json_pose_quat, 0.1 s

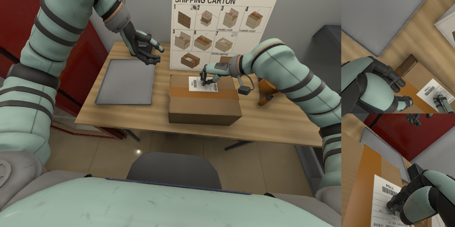R 453 -93 117, 9 18 -98, 43 88 20, 0, tips 10 38 101, 18 38 104, 2 42 105. L 452 77 236, 3 -91 -42, 1 -42 91, 18, tips 13 -24 105, 17 -55 105, 3 -55 105. Base. Camera 135 8 472, 44 5 -90, 9 -100 -1
{"right": {"position": [0.453, -0.093, 0.117], "rotation": [0.022, 0.226, 0.969, 0.099], "gripper": 0.000, "thumb": [0.010, 0.038, 0.101], "index": [0.018, 0.038, 0.104], "middle": [0.002, 0.042, 0.105]}, "left": {"position": [0.452, 0.077, 0.236], "rotation": [0.537, 0.844, 0.012, 0.010], "gripper": 0.018, "thumb": [0.013, -0.024, 0.105], "index": [0.017, -0.055, 0.105], "middle": [0.003, -0.055, 0.105]}, "base": [0.000, 0.000, 0.000]}

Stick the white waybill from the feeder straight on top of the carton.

{"right": {"position": [0.453, -0.094, 0.113], "rotation": [0.022, 0.225, 0.969, 0.100], "thumb": [0.013, 0.051, 0.094], "index": [0.017, 0.029, 0.100], "middle": [0.003, 0.036, 0.102]}, "left": {"position": [0.451, 0.075, 0.236], "rotation": [0.536, 0.844, 0.012, 0.009], "thumb": [0.013, -0.023, 0.105], "index": [0.018, -0.055, 0.105], "middle": [0.003, -0.054, 0.105]}}
